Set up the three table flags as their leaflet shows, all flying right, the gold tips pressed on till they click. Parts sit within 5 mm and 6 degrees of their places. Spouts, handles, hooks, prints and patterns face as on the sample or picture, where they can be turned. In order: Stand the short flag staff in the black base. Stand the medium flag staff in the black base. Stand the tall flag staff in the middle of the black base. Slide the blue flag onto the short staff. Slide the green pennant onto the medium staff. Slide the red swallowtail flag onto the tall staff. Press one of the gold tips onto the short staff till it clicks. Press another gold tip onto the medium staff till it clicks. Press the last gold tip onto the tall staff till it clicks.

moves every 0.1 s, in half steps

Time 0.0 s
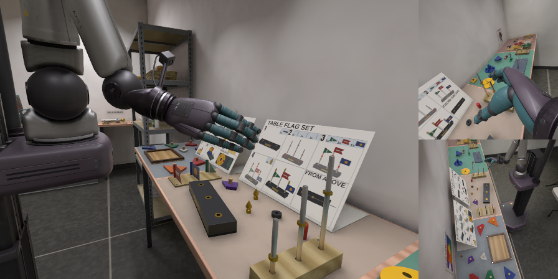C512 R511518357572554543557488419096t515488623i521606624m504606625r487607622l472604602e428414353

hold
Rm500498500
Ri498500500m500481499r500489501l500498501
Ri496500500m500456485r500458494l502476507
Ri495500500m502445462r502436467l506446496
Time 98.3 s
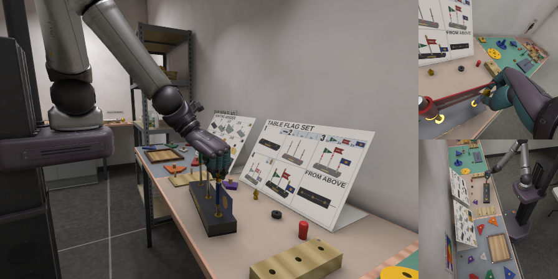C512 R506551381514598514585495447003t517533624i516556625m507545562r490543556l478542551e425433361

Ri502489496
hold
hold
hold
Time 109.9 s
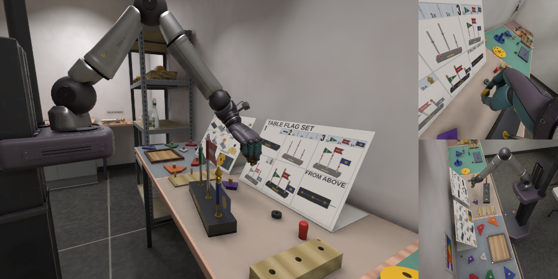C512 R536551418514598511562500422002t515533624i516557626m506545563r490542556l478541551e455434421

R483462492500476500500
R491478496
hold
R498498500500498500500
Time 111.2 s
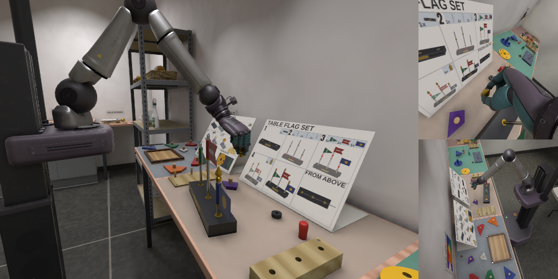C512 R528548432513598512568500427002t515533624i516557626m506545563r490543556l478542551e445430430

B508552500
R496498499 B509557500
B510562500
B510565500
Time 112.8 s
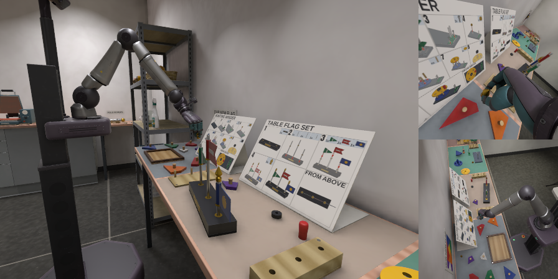C512 R487548519513598512568500427002t515533624i516557626m506545563r490543556l478542551e403430518

B502508500
hold
hold
hold
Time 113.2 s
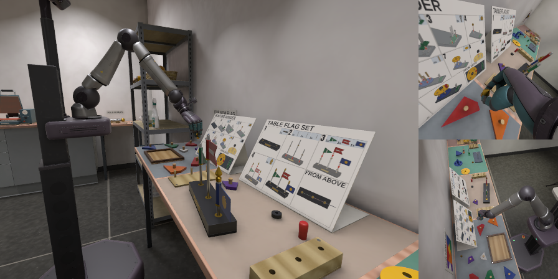C512 R486548519513598512568500427002t515533624i516557626m506545563r490543556l478542551e402430520

hold
hold
hold
hold
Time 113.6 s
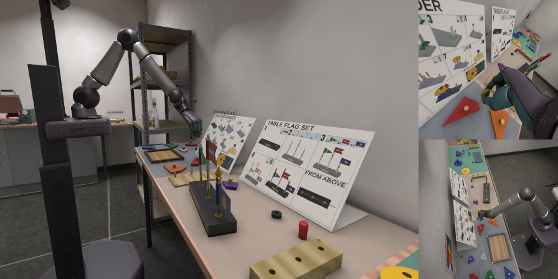C512 R486548520513598512568500427002t515533624i516557626m506545563r490543556l478542551e402430520

R499494479500498500500
R502488459500496500500
R503480427500492500500
R505474402500490500500
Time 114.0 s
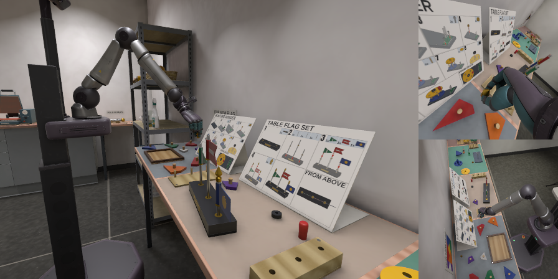C512 R487546512513598512571500429002t515533624i516557626m506545563r490543556l478542551e401429517

R507470384500488500500
R507470376500486500500
R508468374500486498500e479494408
R508468372500486498500
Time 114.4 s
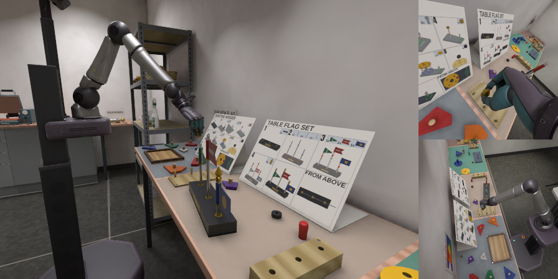C512 R488541491512598513576500435002t515533624i516557626m506545563r490543556l478542551e398427505

R508466372500486498500
R508466372500486500500
R508466372500486500500
R506466372500486500500
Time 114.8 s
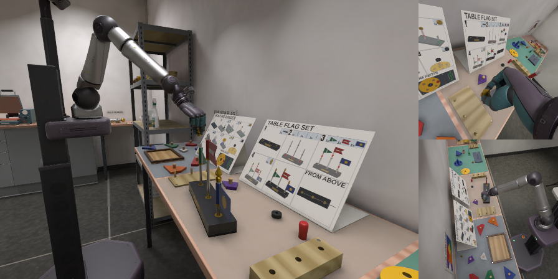C512 R490535469510598515581500441002t515533624i516557626m506545563r490543556l478542551e393429485

R507466370500484500500
R507466370500484498500e449552370
R506466372500486498500e451560379
R505470378500486498500
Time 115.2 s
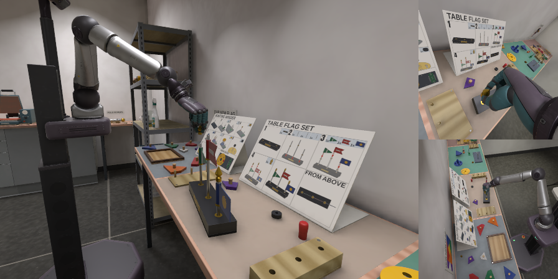C512 R491530447509598516586500449002t515533624i516557626m506545563r490543556l478542551e385437463

R503486396498488500500
R501506418498490500500
R502524451
R502532476
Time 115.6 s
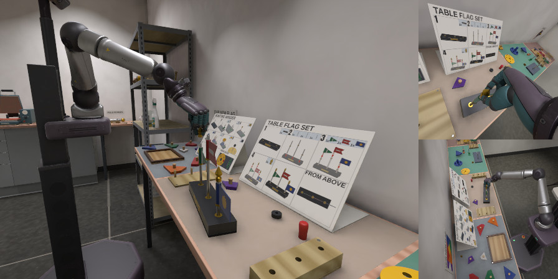C512 R492531434508598516588500453002t515533624i516557626m506545563r490543556l478542551e381446451

R500526492
hold
hold
hold
hold
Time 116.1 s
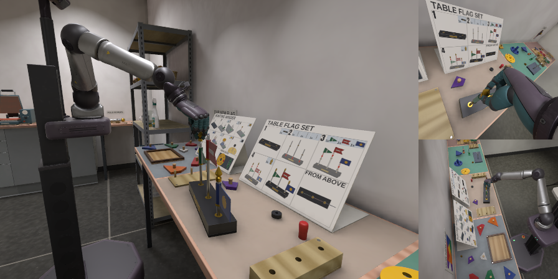C512 R492534433508598516588500453002t515533624i516557626m506545563r490543556l478542551e382448450

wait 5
R498502501497500495500
R497506503496500493500
R497512503496500493500
R497516503
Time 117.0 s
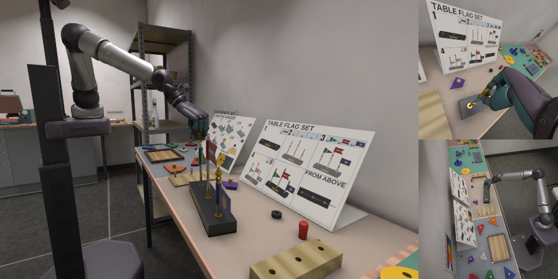C512 R492535433511598514588496453002t515533624i516557626m506545563r490543556l478542551e382447451

hold
R498506501
hold
hold
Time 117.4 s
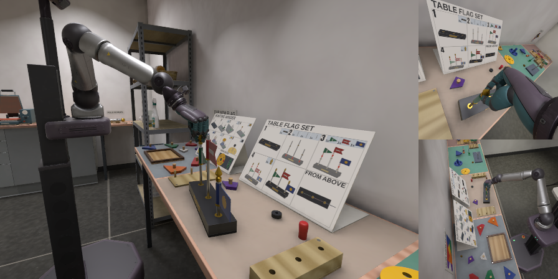C512 R492537433512598513588495453002t515533624i516557626m506545563r490543556l478542551e382447451

hold
R498504501t504525490i504476489r500500501l501500501
R498508501t505534484i506468482
R498512501t506535483i507467481
R498512501r500501499
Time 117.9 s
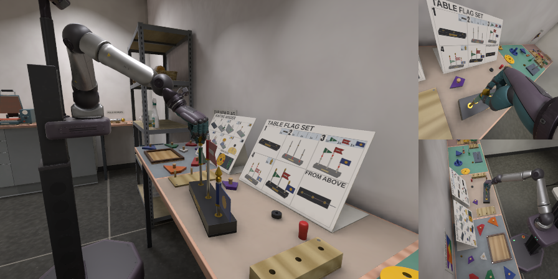C512 R492538433512598513588495453001t516535624i516556625m506545563r490542557l478542552e383448451

R500510502t505534483l500500499
R498512501
R498516501
R498518501
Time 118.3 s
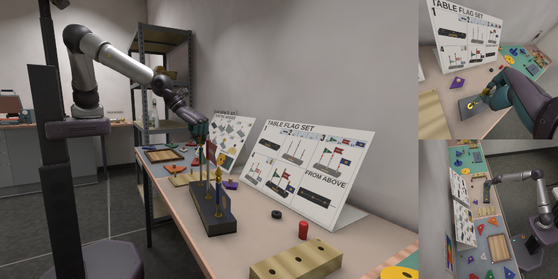C512 R492538433513598513588494453000t516535623i516556625m506545563r490543556l478542551e383448451

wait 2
R495522503t505535482i508465479
R495524503t505537480i508463477
R495528503t504537480
R495530503i508462477
hold
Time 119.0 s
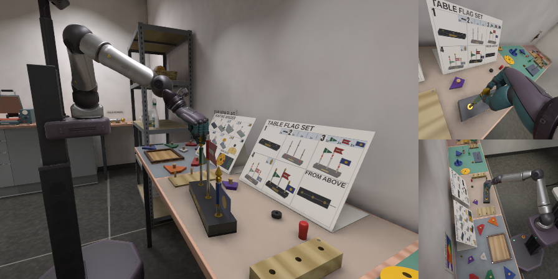C512 R492539433514598513588494453000t517536623i516557625m506545563r490543556l478542551e384448451

hold
R495532503
R495534503
hold
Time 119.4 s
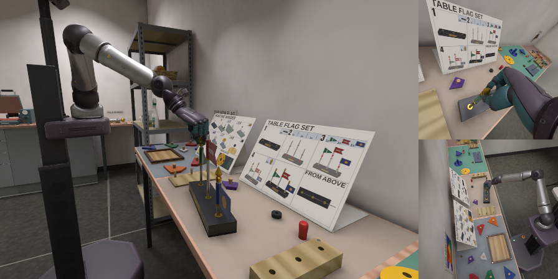C512 R492539433514598513588494453000t517536623i516557625m506545563r490543556l478542551e384448451

hold
R495524503t503534483i507464479
R495514503t502527488i506470485
R495504503t501522492i504475489e494506492
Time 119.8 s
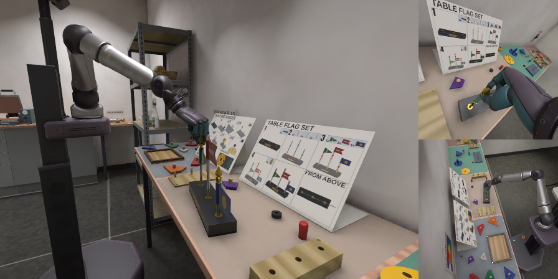C512 R492539433514598513588494453000t516536623i516557625m506545563r490543556l478542551e384448451

R495498503t500515495i503482493m500501498r500501498l500501499e492504492
R498496501t500510497i502488496e493504494
Ri501489496r500500499e499500498
R498498501t501511497m500500501r500500501l500499500
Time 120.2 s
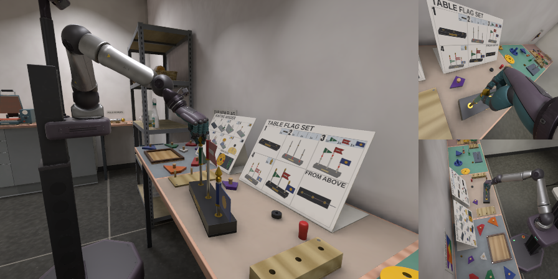C512 R492538433512598513588495453003t515534624i516557625m506546561r490544554l478543550e382449450

hold
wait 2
Rt501506498i501494498
R498496501t500500499i500499500
Rt500498500i500502500
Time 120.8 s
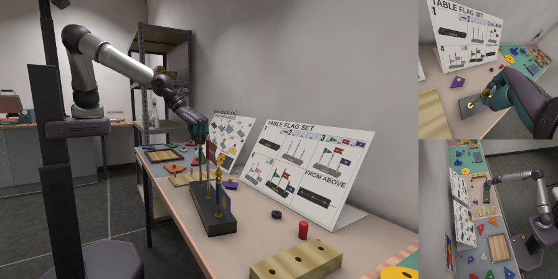C512 R492538433512598513588495453005t515532624i516558626m506546562r490544555l477542550e382449450

Rt500496500i499504500
Rt500490500i499512499m500500502r500499502l500499501
Rt500483500i499520499m500498506r500498505l501499503
Rt500489500i500515500m500499504r500498504l501498506
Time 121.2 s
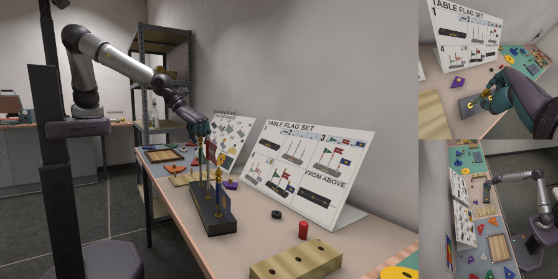C512 R492538433512598513588495453024t515520624i515573625m506544566r490542558l478541552e382448450

R500496502m500499507r500498506l501499504
R500486502m500500506r500500504l501498504
R500472502r499501503l501499504
R498458501m500500503r500500502
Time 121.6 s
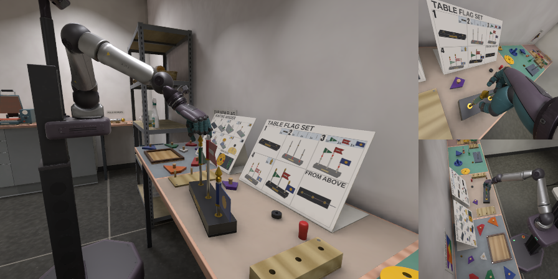C512 R492535434512598513588495453028t515517624i515577625m506544573r490542563l479539558e382448451

R498452501r500500502
R498454500l500500501
R498462501m500500501r500499501l500500501
R498478501
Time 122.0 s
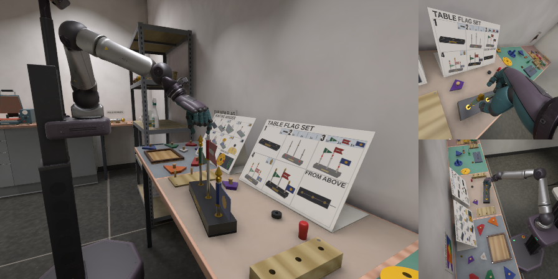C512 R492528433512598513588495453028t515517624i515577625m506544574r490541565l479539559e380445452

Rr500499501
hold
hold
R495490521500498500500
R489482545500496500500
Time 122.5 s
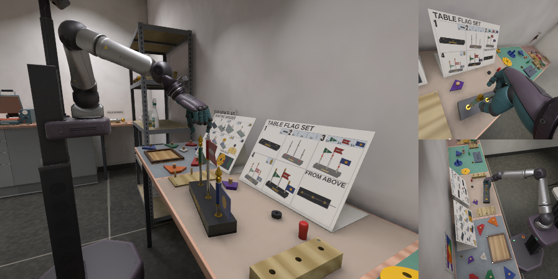C512 R492528434512598513588496454028t515517624i515577625m506544574r490540566l479539560e379444452

R483470578498494500500
R477462604498492501500
R473456621496490501500
R471454629496490501500e481436571
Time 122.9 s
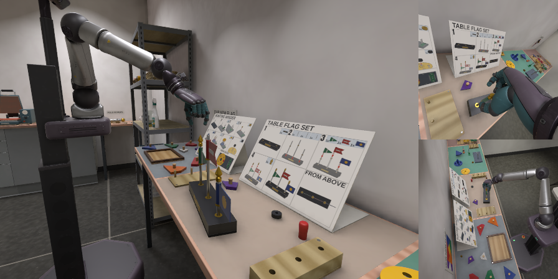C512 R489522450511599512590495458028t515517624i515577625m506544574r490540566l479539560e377435461

R469456630496490501500e478440573
R468458634498490501500e478446575
R466466634497490503500e479450577
R465472638498490501500e479454579
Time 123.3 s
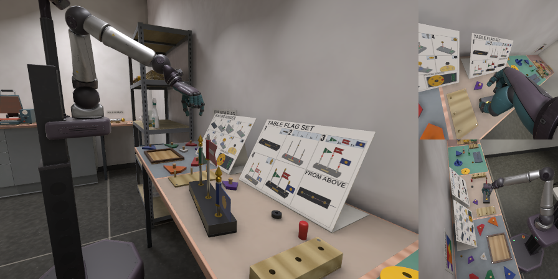C512 R484515472510599511593495463028t515517624i515577625m506544574r490540566l479539560e373425474

R463480637498490501500e481458578
R459486636496490501500e481464578
R457494636495490503500
R455500633496490501500
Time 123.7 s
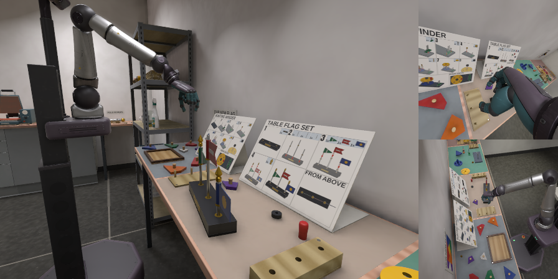C512 R478512496509599509595495469028t515517624i515577625m506544574r490540566l479539560e370418488

R455502633498490501500
R455504635498490501500
R455504635498490501500
R455506635498490501500e499494539
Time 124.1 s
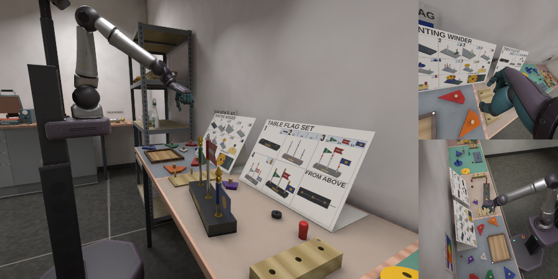C512 R470513519507599507597495474028t515517624i515577625m506544574r490540566l479539560e368414500

R457504634498490501500
R455506633495490503500
R457504634496490501500
R455506633496490501500
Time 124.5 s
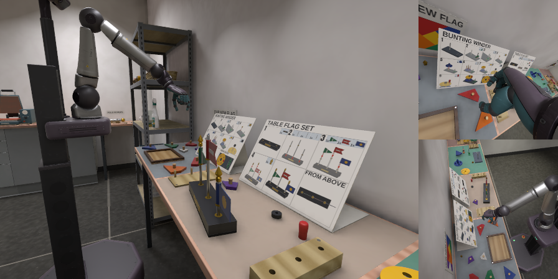C512 R463514542506600505598495480028t515517624i515577625m506544574r490540566l479539560e369414505

R455504633498490501500e538508522
R455504633498490501500
R455504633498490501500
R455506633498490501500
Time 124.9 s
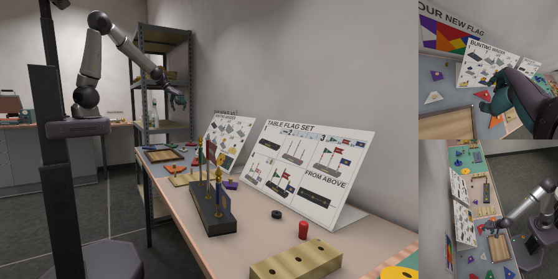C512 R456515566505600503599495486028t515517624i515577625m506544574r490540566l479539560e377416510

R455506633498490501500
R455506633496490501500e566530551
R457506634496490501500
R464510633496490501500
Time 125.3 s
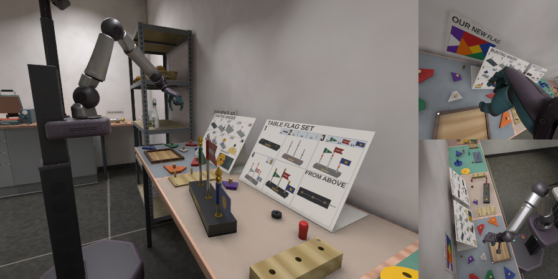C512 R449516589504600501600496492028t515517624i515577625m506544574r490540566l479539560e387420518

R483522630495488503500
R508536619495486503500
R549556588495486503500e579570566
R582568553496486501500e577574547
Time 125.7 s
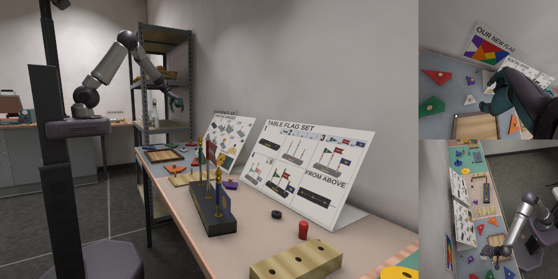C512 R450521610502600498600498500028t515517624i515577625m506544574r490540566l479539560e400430532

R604574519498488501500e573572528
R614574497498490500500e569570514
R619574485498490500500
R622574480498490500500
